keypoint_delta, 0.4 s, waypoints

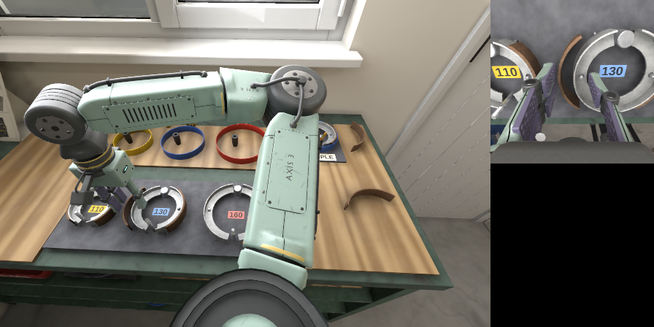R -274 434 269, 1 100 0, 100 -1 -6, 43. Base. Camera 491, 0 74 67, 100 0 0

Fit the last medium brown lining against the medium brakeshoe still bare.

R518508500500500499500500501 B500500500
